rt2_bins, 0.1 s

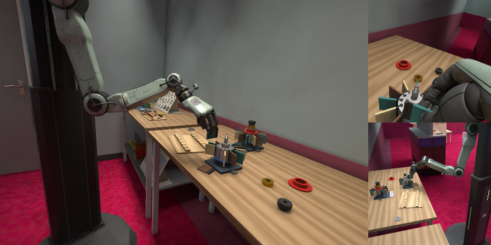R 501 396 160, 18 37 -91, 97 -24 9, 0, tips 20 47 149, 31 67 150, 7 65 150, -14 51 67. Base. Camera 923 -236 372, -66 71 -24, 73 69 6

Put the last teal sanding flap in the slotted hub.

0 139 119 127 127 127 132 255 128 128 128 128 128 128 128 128 128 128 128 128 128 128 128
